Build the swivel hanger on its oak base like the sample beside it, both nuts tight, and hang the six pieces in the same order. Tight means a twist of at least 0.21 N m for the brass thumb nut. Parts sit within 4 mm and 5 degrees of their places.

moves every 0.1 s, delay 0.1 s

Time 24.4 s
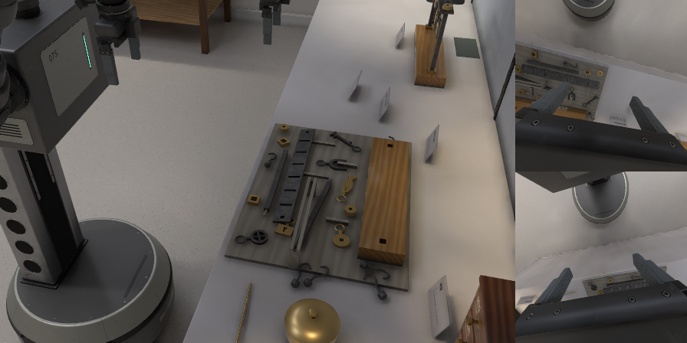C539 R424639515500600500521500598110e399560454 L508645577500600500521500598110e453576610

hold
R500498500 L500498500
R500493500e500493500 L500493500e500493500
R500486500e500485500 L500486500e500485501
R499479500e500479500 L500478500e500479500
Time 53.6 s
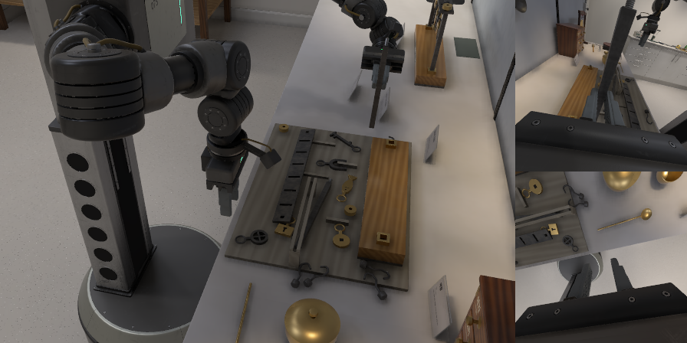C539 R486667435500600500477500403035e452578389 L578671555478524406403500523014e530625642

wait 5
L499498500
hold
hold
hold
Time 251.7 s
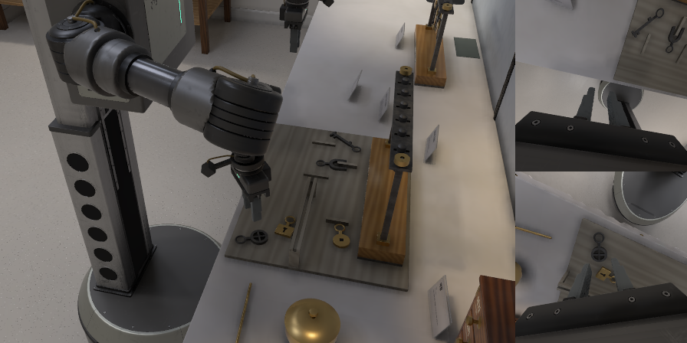C539 R494703466505600499466503594037e492604414 L525667600500600500477500403024e516572655

R492522496
R498515500500501501500
R500506500500500500500
hold
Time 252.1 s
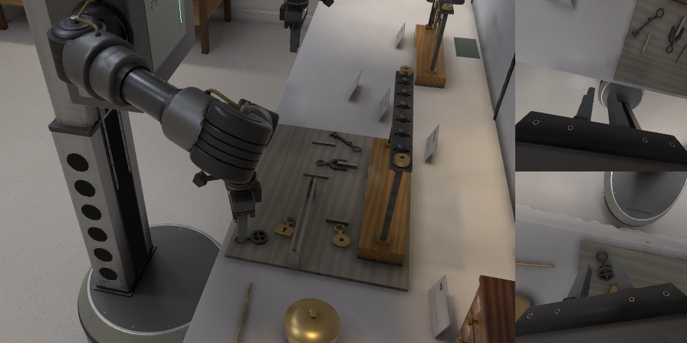C539 R489711463499600500481500598037e489611410 L525667600500600500477500403024e516572655

hold
hold
hold
R500508501
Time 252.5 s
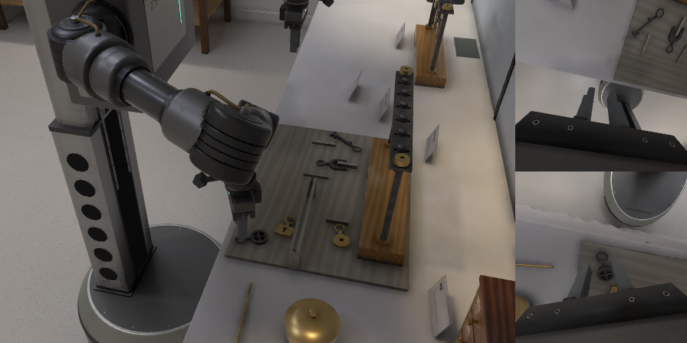C539 R489711463500600500481500598037e489611410 L525667600500600500477500403024e516572655

R500516501500501500500
R499521501
R499520501
R500516500
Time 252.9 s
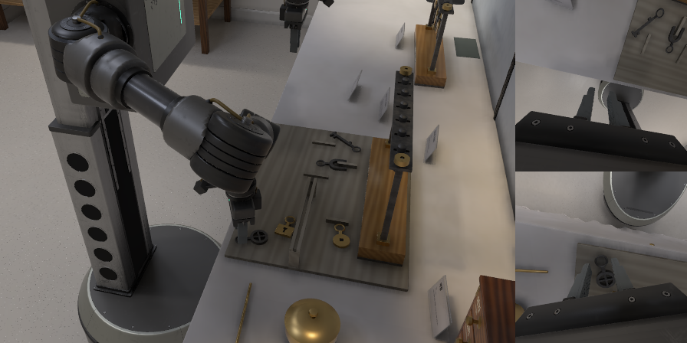C539 R489718463500600500482500598037e489616411 L525667600500600500477500403024e516572655

R500511500
R500505500
hold
hold
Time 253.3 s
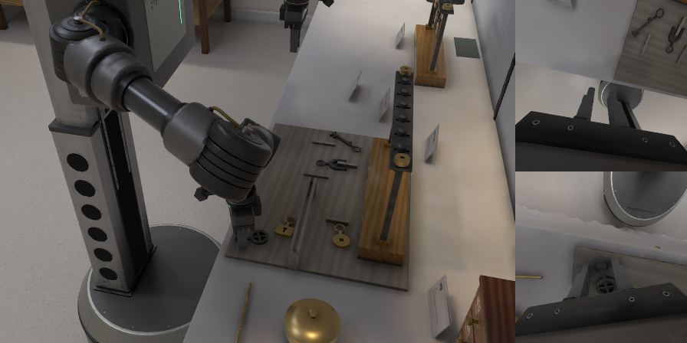C539 R489722463500600500482500598037e488620411 L525667600500600500477500403024e516572655

R500500500500500500497
hold
hold
R500500500500500500497
hold
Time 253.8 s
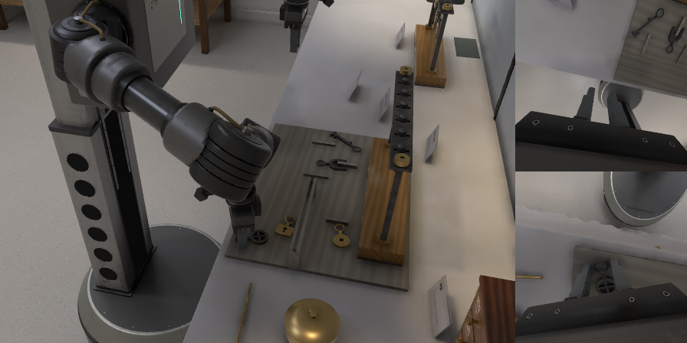C539 R489722463500600500482500598030e488620411 L525667600500600500477500403024e516572655

R500500500500500500497
hold
R500500500500500500497
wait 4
R500485500e503485500
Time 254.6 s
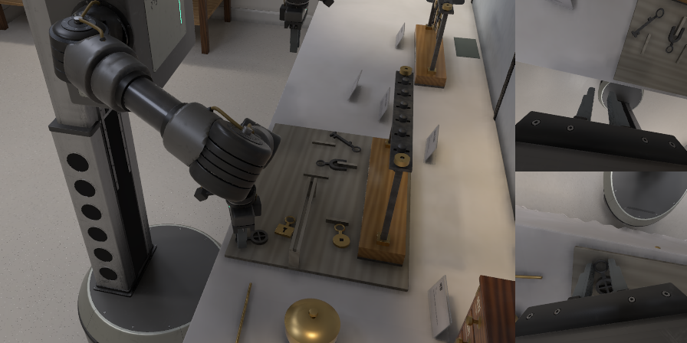C539 R489722463500600500482500598027e488620411 L525667600500600500477500403024e516572655

R500468500e504471500
R502449501500498500500e504455499
R504442501500494500500
R513448501499483501500
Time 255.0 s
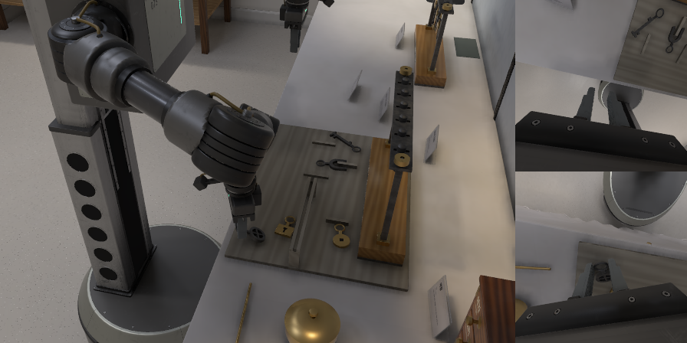C539 R490711463500600500481499598027e489610411 L525667600500600500477500403024e516572655

R523462501498470503500
R534474502498458504500
R540480503497451504500e512478519
R542483503496447504500e516478526
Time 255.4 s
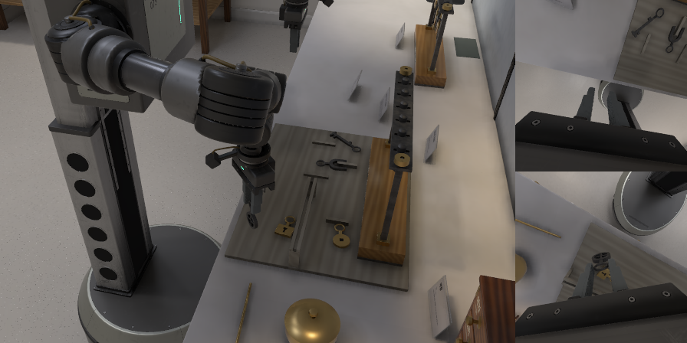C539 R498694464497600498447500585027e491595413 L525667600500600500477500403024e516572655

R543482503496446503500e516478530
R544482503495446502500e514479528
R544483502495446501500e512481528
R544483502494447499500e510481527
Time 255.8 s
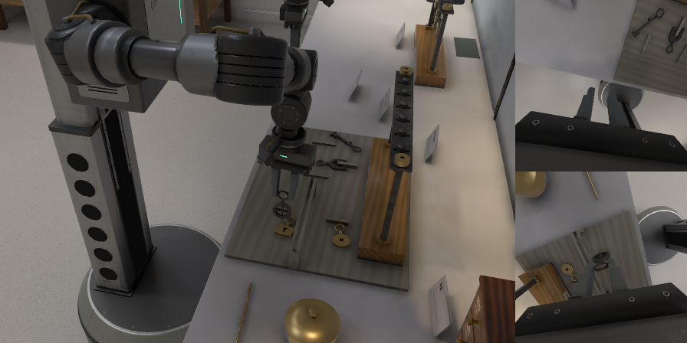C539 R515687465497599490404499527027e497587424 L525667600500600500477500403024e516572655

R544482502492447498500e509480528
R542483501486451494500e509481531
R541484500482455490500e509483534
R537485500478461484500
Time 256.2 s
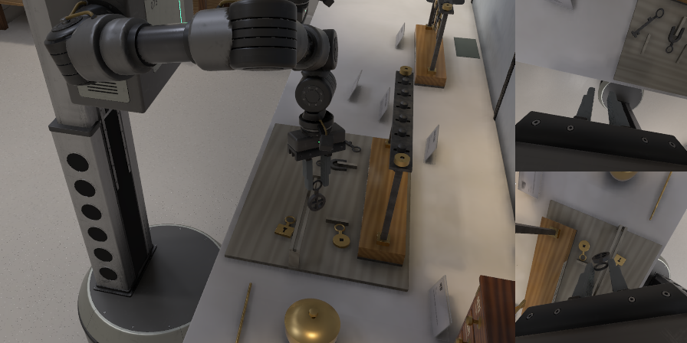C539 R533680466510597480410500457027e501579435 L525667600500600500477500403024e516572655

R534485500478466479500
R532485501479469474500
R530485501481471471500
R529485503484472469500
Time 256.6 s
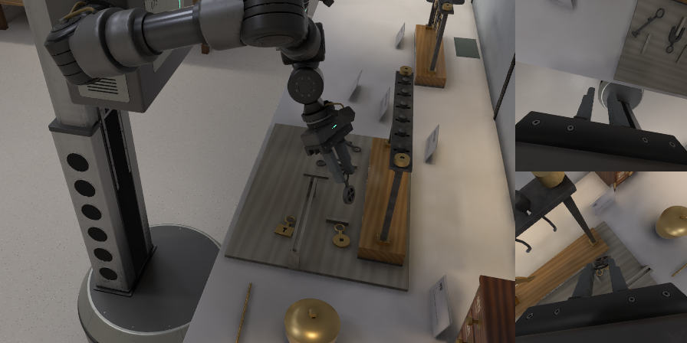C539 R547674466547581466442500419027e504575447 L525667600500600500477500403024e516572655

R528485506488472469500
R524487507492476473500
R519490505495481478500e497516474
R514494501498491492500e492502473
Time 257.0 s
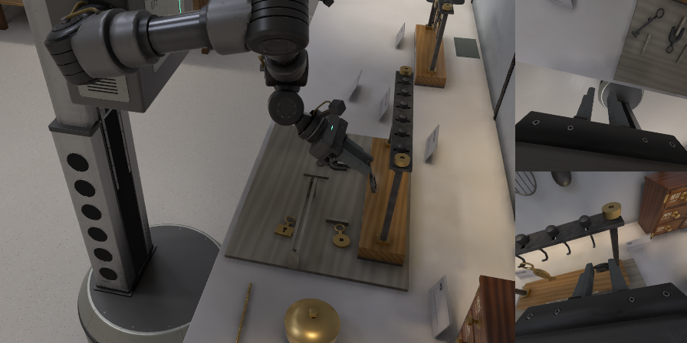C539 R559668468585549479475500403027e506580448 L525667600500600500477500403024e516572655

R511497498501500506500e489492475
R508499500503504514500e491493481
R505500501504505515500e493499483
R502501500503504510500e496504487
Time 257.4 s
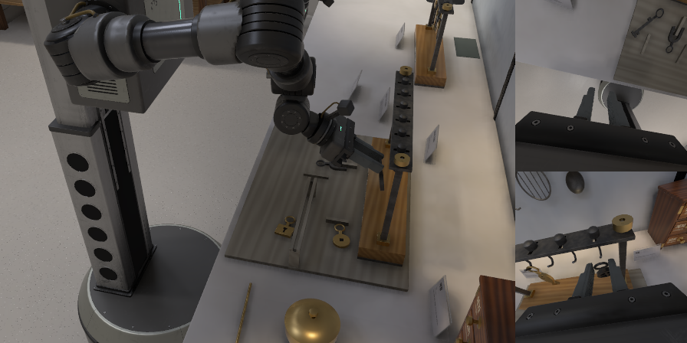C539 R564666468585550483481500402027e503580439 L525667600500600500477500403024e516572655

hold
Re499505495
R500500500500500500500
hold
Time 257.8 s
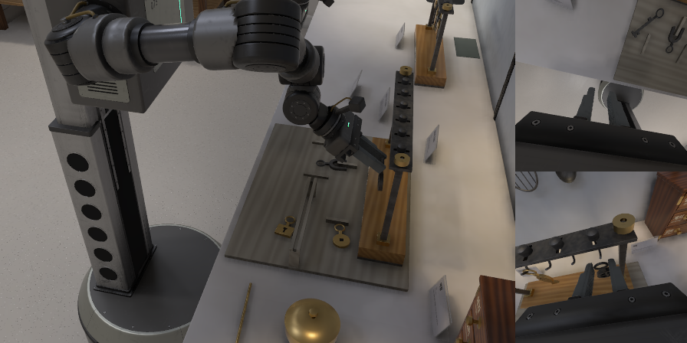C539 R565667467580557481477500403027e502581436 L525667600500600500477500403024e516572655

hold
hold
hold
R505500498e500505496
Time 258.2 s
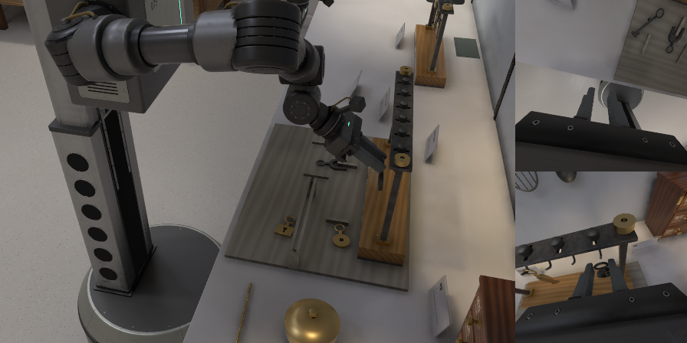C539 R565667468580558481477500403027e502582436 L525667600500600500477500403024e516572655

R510501497500501500500e500509494
R513502496e500512492
R513503496e500512493
R511505497e500511494
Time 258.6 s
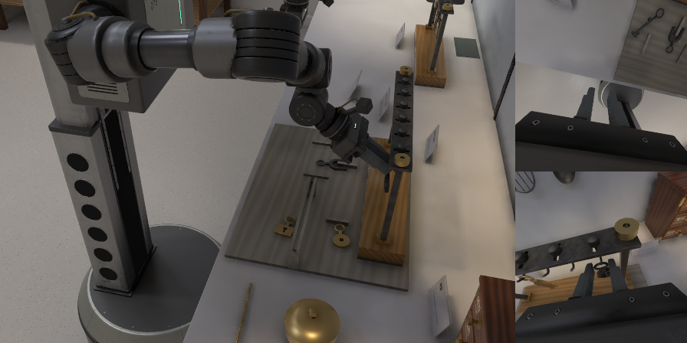C539 R569667466579558480476500403027e502585434 L525667600500600500477500403024e516572655

R508507498
R506508499
R504508499
hold
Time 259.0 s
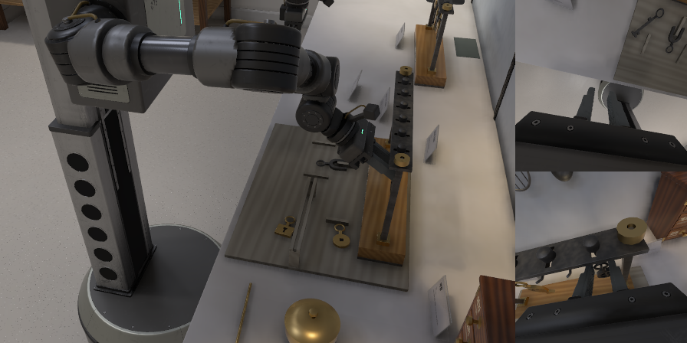C539 R572670466579558481476500403027e502588432 L525667600500600500477500403024e516572655

hold
R499500500
hold
R500500500
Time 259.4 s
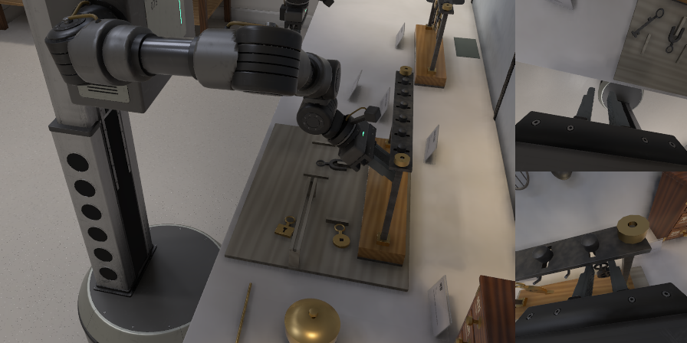C539 R572671466579558481476500403027e502589432 L525667600500600500477500403024e516572655

R500500500500502500500
R500500500500505500500
R500500501500506500506
hold
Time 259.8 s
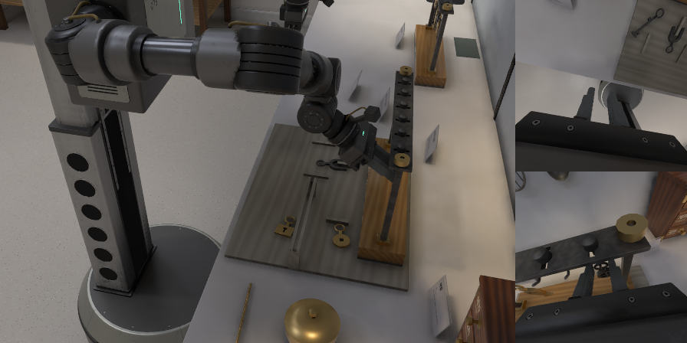C539 R572671465579558478472500404027e503590433 L525667600500600500477500403024e516572655

hold
hold
hold
hold
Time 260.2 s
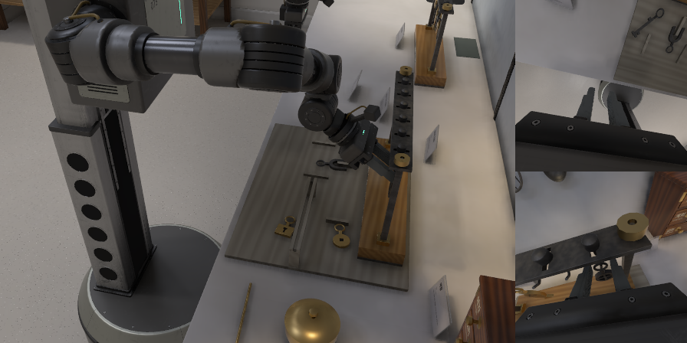C539 R572671466578558476470500405033e504590436 L525667600500600500477500403024e516572655

hold
hold
hold
hold
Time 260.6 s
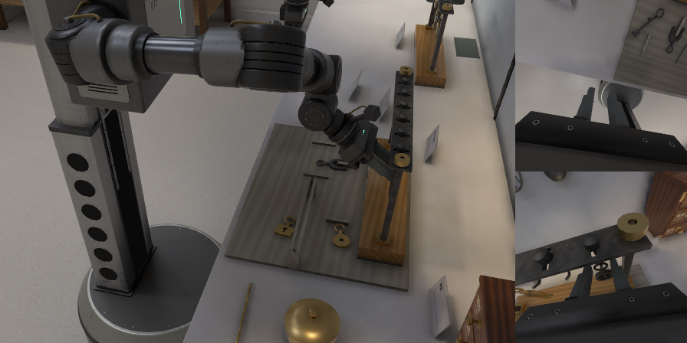C539 R572671466578558476470500405033e504590436 L525667600500600500477500403024e516572655

hold
hold
hold
hold
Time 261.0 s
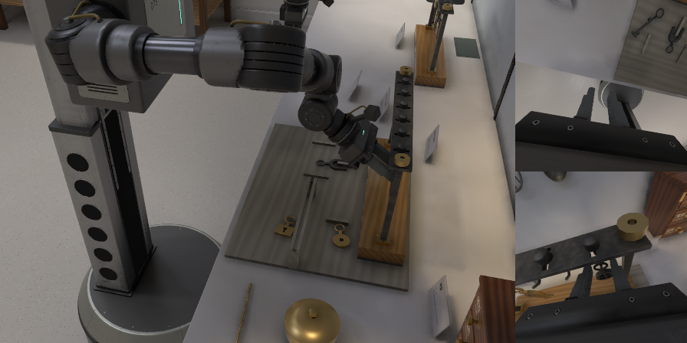C539 R572671466578558476470500405033e504590436 L525667600500600500477500403024e516572655

R488492504501501500500
R477486509503503500504
R474490518512509501500
R478501526522516502500e506494519
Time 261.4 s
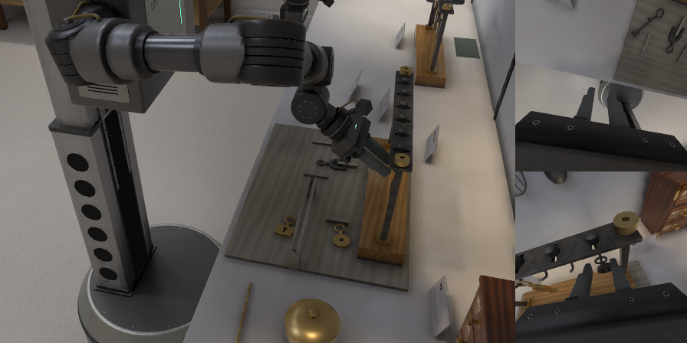C539 R567668468577559476468503405033e504588437 L525667600500600500477500403024e516572655

R483513533532525503500e509496528
R487520537536531504500e510501530
R488524539538536505500e509503529
R487524540538538506500e509511526
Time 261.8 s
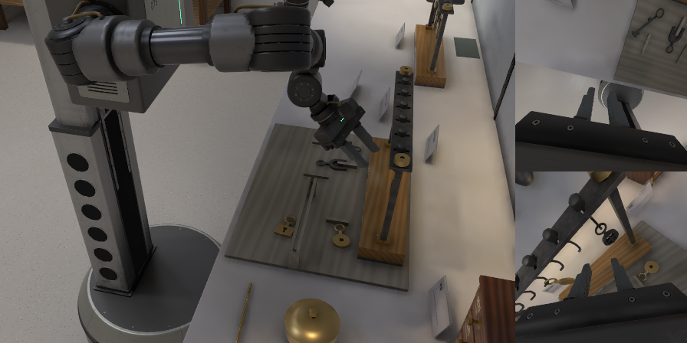C539 R560674481567572479437538432037e507587446 L525667600500600500477500403024e516572655

R486524540535540507500e508509528
R486524540533542507500e507513525
R487523540530543507500e506516524
R487523541529545508500e506518526
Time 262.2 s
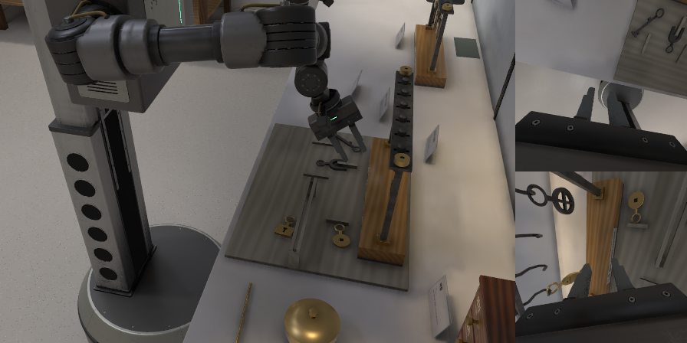C539 R555683497549586484413550499037e510591457 L525667600500600500477500403024e516572655

R487523540526546509500e505520526
R486523539523547510500e504526524
R486523539520548511500e503525528
R487522539518549511500e502521530
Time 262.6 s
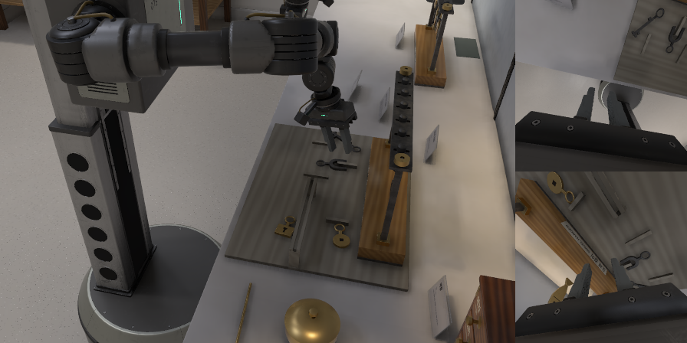C539 R550693514529595490430528566037e513600467 L525667600500600500477500403024e516572655

R487522541515550512500
R486522539512549513500
R488521535509543512500
R490522527506535509500
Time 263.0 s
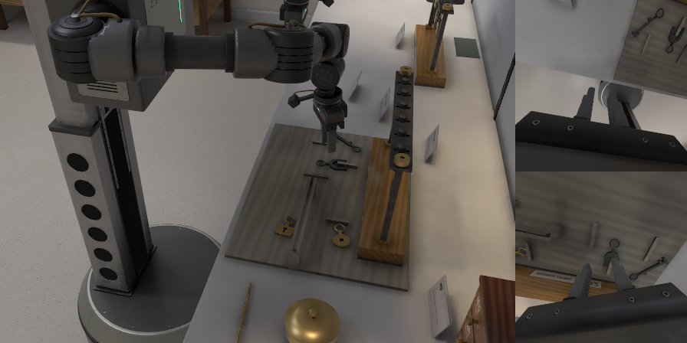C539 R545701530507600497487504599037e512611480 L525667600500600500477500403024e517572655

R494523516503522506500
R497523507
R500516502500502500500
hold
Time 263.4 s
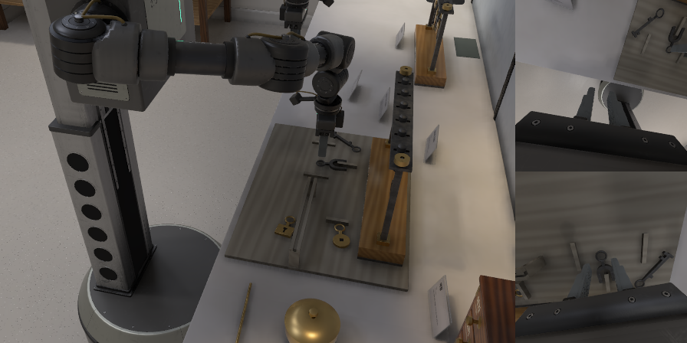C539 R543711536499600500513500599037e510620489 L525667600500600500477500403024e517572655

hold
hold
hold
R500508499
R499517499
